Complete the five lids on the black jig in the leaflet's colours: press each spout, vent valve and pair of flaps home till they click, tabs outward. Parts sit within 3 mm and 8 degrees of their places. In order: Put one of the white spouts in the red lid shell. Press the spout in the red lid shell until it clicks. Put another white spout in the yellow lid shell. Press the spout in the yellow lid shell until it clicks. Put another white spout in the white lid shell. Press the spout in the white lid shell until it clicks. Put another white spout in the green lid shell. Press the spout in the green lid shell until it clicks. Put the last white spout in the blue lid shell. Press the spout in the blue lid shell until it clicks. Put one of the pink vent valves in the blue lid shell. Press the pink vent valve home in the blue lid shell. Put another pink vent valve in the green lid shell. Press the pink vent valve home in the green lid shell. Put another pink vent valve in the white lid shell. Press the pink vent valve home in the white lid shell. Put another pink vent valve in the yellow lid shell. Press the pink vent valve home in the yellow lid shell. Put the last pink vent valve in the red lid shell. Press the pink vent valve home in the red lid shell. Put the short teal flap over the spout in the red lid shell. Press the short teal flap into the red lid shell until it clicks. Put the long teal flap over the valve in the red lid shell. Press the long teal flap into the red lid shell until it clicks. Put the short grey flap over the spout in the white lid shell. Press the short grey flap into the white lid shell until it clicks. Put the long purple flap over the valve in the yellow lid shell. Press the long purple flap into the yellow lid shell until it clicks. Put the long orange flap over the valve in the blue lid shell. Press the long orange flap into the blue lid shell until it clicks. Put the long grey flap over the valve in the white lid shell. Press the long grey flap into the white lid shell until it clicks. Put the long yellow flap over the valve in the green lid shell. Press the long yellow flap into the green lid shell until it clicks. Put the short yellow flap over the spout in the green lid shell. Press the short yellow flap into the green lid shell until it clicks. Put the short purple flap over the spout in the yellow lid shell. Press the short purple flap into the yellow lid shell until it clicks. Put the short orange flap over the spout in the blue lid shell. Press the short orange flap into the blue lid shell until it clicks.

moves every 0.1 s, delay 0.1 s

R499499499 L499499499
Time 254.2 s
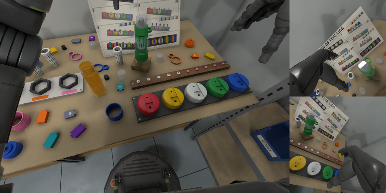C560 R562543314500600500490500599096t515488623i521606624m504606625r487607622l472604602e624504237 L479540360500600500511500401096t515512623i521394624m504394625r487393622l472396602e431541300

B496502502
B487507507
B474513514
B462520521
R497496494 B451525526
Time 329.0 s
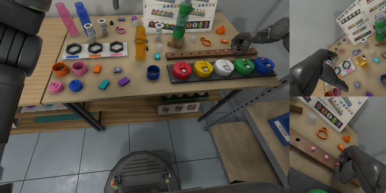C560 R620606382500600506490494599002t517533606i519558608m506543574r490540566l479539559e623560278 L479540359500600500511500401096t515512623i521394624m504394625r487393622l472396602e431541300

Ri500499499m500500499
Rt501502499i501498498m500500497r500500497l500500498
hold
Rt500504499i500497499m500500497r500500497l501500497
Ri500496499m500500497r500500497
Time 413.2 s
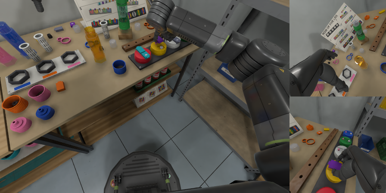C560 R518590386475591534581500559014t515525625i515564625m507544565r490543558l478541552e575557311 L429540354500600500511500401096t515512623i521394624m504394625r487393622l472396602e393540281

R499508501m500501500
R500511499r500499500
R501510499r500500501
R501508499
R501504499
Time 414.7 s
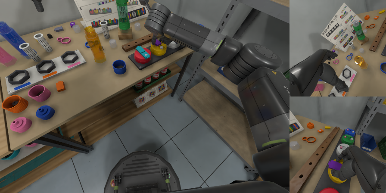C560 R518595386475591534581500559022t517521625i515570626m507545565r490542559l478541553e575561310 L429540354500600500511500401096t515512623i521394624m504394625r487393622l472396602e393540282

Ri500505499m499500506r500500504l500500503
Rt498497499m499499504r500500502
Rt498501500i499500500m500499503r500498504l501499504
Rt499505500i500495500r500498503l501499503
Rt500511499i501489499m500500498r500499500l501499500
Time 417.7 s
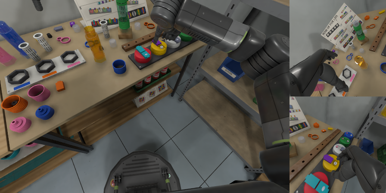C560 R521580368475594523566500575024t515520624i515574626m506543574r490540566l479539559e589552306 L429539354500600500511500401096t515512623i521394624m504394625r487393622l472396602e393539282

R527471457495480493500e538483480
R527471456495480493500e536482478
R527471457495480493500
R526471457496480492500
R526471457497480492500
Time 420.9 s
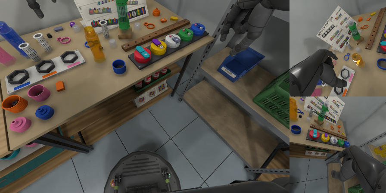C560 R553547316500600500489500599024t515520624i515574626m506543574r490540566l479539559e623538277 L426547351506600499493500400048t515497625i515411625m506457574r490460566l478461560e385549275

L480535486498525490500t500488500i500512500
L481535486497525490500t500490500i500510500
L481536486497525491500t500491500i500505500
L482536486496525492500t500498499i500505499
L482535487495525492500t501485497i502518496m500500497r500499498l501500498
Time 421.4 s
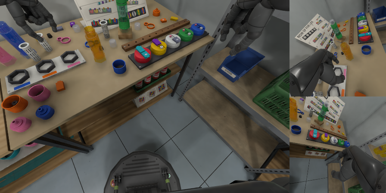C560 R553547316500600500489500599024t515520624i515574626m506543574r490540566l479539559e623538278 L416567343520597488448500415025t515481624i516426625m506457574r490460566l478461560e379562266

L482535487494525493500t500498500i499500500m500499500r500499500l501500500
L483535487494525493500t500491499i500506499m500500499r500500499l501500500
L483536487493525494500t499505501i498491502m500500502r500500501l500500501
L485535489493523495500
L488534491495518497500i499494501m500500501r500500501
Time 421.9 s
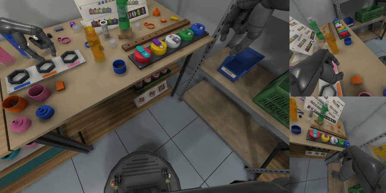C560 R553547316500600500489500599024t515520624i515574626m506543574r490540566l479539559e623538278 L408583337523593470419501441017t515476624i515431625m506457574r490460565l479461559e383567269

L493528493497512499500i500498500
L497521496498506500500
L499512498
hold
hold
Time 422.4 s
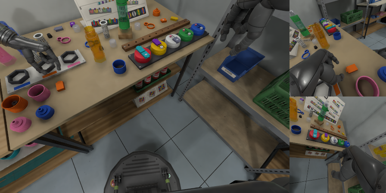C560 R553547316500600500489500599024t515520624i515574626m506543574r490540566l479539559e623538277 L405595335520590462411500454022t515479624i515427625m506457574r490460566l479461559e385570271

hold
hold
hold
L505503493e494502492
L509508486
L513516479
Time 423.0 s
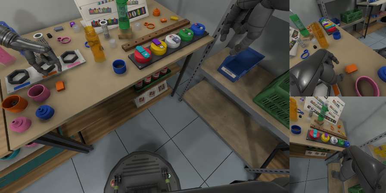C560 R553547316500600500489500599024t515520624i515574626m506543574r490540566l479539559e623538277 L407597332519591462411500454022t515479624i515427625m506457574r490460566l479461559e383571268

L514519478
L510520484
L504515493
L501509499
hold
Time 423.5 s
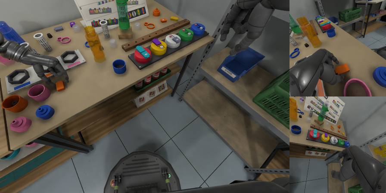C560 R553547316500600500489500599024t515520624i515574626m506543574r490540566l479539559e623538278 L411605327520591462411500454023t515479624i515427625m506457574r490460566l479461559e380576261

hold
Lt500497500i500503500
Lt500495500i500505500
Li500505500
Lt499495500i500505500
Lt499496500i500505500
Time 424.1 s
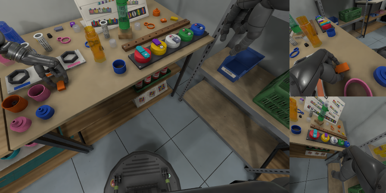C560 R553547316500600500489500599024t515520624i515574626m506543574r490540566l479539559e623538278 L411605327520591462411500454016t516475624i515432626m506457574r490460566l479461559e380576261

Lt499496500i500506500
Lt499500500i500502500
Lt500494498i501506498m500500499r500500499
Lt500489497i501511496m500500497r500500497l500500497
Lt501485496i502514496l501500497
Lm500500497r500500497
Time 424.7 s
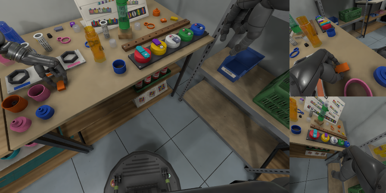C560 R553547316500600500489500599024t515520624i515574626m506543574r490540566l479539559e623538278 L411605327520591462411500454013t516474624i515436625m506456572r490460564l478461558e380576261

Lm500500497r500500497l501499498
Lt500490498i501508498m500500497l501499498
Lt500492498i501507498m500500497r500500497l500500498
Lt500494499i500505499m500500497l500500498
Lm500500497r500499498l500500498
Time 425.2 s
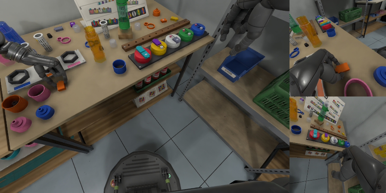C560 R553547316500600500489500599024t515520624i515574626m506543574r490540566l479539559e623538278 L411605327520591462411500454013t516474624i516435625m507456567r490460560l479460554e380576261

L500495499l500499499
L500486499m500499498l500499499
L501471499m500499499r499499499
L503456498501499500500
L513452494500494501500
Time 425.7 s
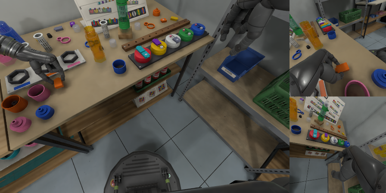C560 R553547316500600500489500599024t515520624i515574626m506543574r490540566l479539559e623538277 L411595326520591463411500453014t516474624i515435626m507455565r490458558l478459553e379573262

L530460487500486501500
L544469481500480500500
L550475477500477499500t500493499i501507498e484496472
L551477477500477499500t500492498i501508498r500499499
L552478477500476499500t500490497i501510497m500500499l500499499
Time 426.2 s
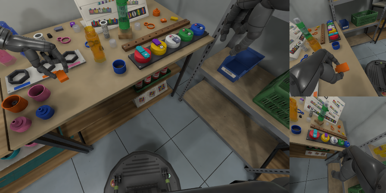C560 R553547316500600500489500599024t515520624i515574626m506543574r490540566l479539559e623538278 L431580319529591471431499428014t516474624i515435625m507455565r490458558l478459552e373570252

L550479478500477499500t501488497i502511497
L544481480500479499500t501487497i502512496m500500498r500499499
L535485484500484499500t501486497i502513496l500500499
L524489489500489499500
L514493493500493499500r500500499
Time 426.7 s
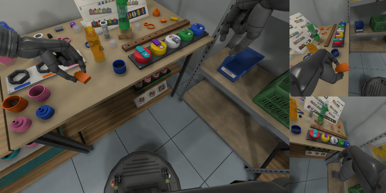C560 R553547316500600500489500599024t515520624i515574626m506543574r490540566l479539559e623538278 L451572311538591482456500410013t515473624i515435625m507455563r490457556l478458551e372567252

L506496497
Lt500490498i501509498
L500499499t500494499i501505499
Lm500500501r500500501l501500501
Lm500500502
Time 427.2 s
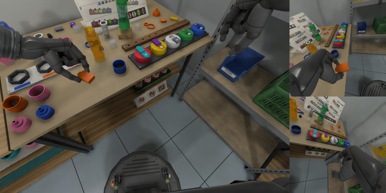C560 R553547316500600500489500599024t515520624i515574626m506543574r490540566l479539559e623538278 L453571310538591483459500409014t515474624i515435625m507455563r490457556l478458551e372567252

hold
Le498494498
Le494484494
L500499499e492478492
Le493477492
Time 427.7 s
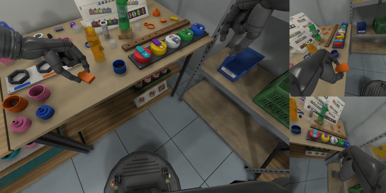C560 R553547316500600500489500599024t515520624i515574626m506543574r490540566l479539559e623538278 L453571310538591483459500409014t515474624i515434625m507455564r490457557l478458552e370561250

Le495478493
Le496480493
Le496479492
Le497479493
Le498483495
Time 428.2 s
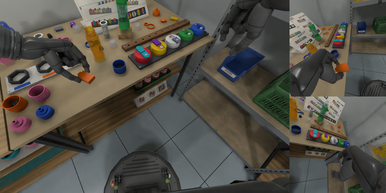C560 R553547316500600500489500599024t515520624i515574626m506543574r490540566l479539559e623538278 L453571310538591483459500409014t515474624i515434625m507455564r490457557l478458552e368551247

Le499486496
hold
L500498499500500500500
hold
hold
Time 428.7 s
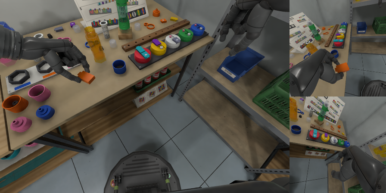C560 R553547316500600500489500599024t515520624i515574626m506543574r490540566l479539559e623538278 L453571310538591483459500409014t515474624i515434625m507455564r490457557l478458552e367547246

hold
B505499494
B514497483
B526494469
B537491456
Lt502494499m500500501r500501501l500501501 B548488444
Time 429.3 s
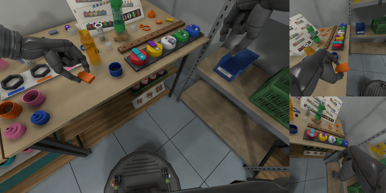C560 R553547316500600501489499599024t515520624i515574626m506543574r490540566l479539559e623538279 L453571311539591483459501409014t515474624i515434625m507455564r490457557l478458552e368548247

B556485435
B560484429
B563483425
B561483426
B560483429
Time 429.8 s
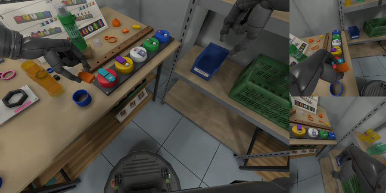C560 R553547316500600500489500599024t515520624i515574626m506543574r490540566l479539559e626538278 L453571310539591483459500409014t517474625i515434625m507456565r490458558l478459553e369547252

B554485435
B547488444
Lt499494499 B538491455
R500498496500500500500 B527494468
R499498497 B515497482
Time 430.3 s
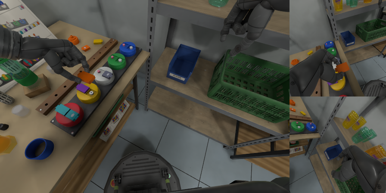C560 R553547315500600500489500599024t515520624i515574626m506543574r490540566l479539559e624538276 L453571309538591482459500409014t516474625i515434625m507456565r490458558l478459553e367547246

hold
hold
hold
hold
hold
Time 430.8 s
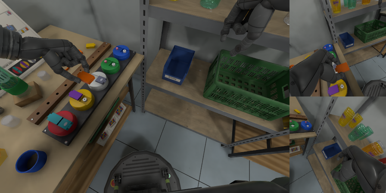C560 R553547316500600500489500599024t515520624i515574626m506543574r490540566l479539559e623538278 L453571310538591483459500409014t515474625i515434625m507456565r490458558l478459553e367547246

hold
hold
hold
R500499499 L500499499
Le500494499
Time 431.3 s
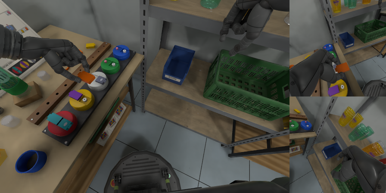C560 R553547316500600500489500599024t515520624i515574626m506543574r490540566l479539559e623538278 L453571310538591483459500409014t515474625i515434625m507456565r490458558l478459553e367547246

Le499487496
Le499484495
Le500482495
Le500484496
Le500483496
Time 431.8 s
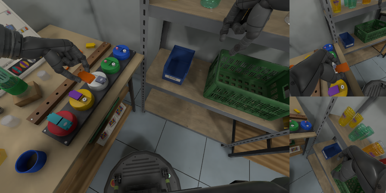C560 R553547316500600500489500599024t515520624i515574626m506543574r490540566l479539559e623538278 L453571310538591483459500409014t515474625i515434625m507456565r490458558l478459553e367540244

Re501501500 Le501484496
Lt501493498e502482495
Le503481496
Le502482495
Le503482496
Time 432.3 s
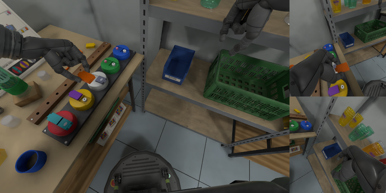C560 R553547316500600500489500599024t515520624i515574626m506543574r490540566l479539559e623538278 L453571310539591483459500409014t516473624i515434625m507455565r490458558l478459553e368531241

hold
hold
hold
L503505505502500504500
L506512513504500509500
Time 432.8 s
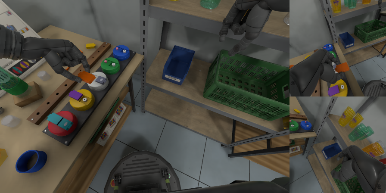C560 R553547316500600500489500599024t515520624i515574626m506543574r490540566l479539559e623538278 L453571311538591483459500409014t516473624i515434625m507455565r490458558l478459553e369528242

L511522525506500515500
L514528535508500519500
L514530543509500518500t501492498i501508498m500500499r500499499e534476548
L511526548507500514500t501491498i501510498l501499499
L504518553504499506500t501489498i502511497m500500498r500499498
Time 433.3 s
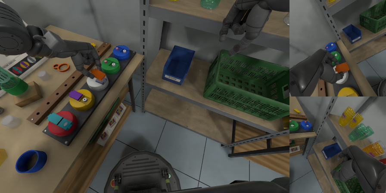C560 R553547316500600500489500599024t515520624i515574626m506543574r490540566l479539559e623538278 L457584327513599493459499409013t516473624i515434625m507455565r490458558l478459552e382518263

L499511557500499498500t501488497i502513496l500499499
L494505560498500492500t501486497i502514496
L492501560496500488500t501486496e515529529
L491499561495499487500e519532530
L491498561495499487500i502513496e525536532
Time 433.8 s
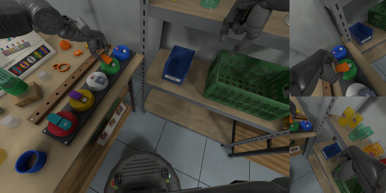C560 R553547316500600500489500599024t515520624i515574626m506543574r490540566l479539559e623538278 L456589360522597489459499409013t516473624i515435625m507456563r490457556l478458551e392530279

L492499554496500488500e530537533
L493499546496500489500e535529529
L495500533497500491500
L497499522499499494500
L498499510
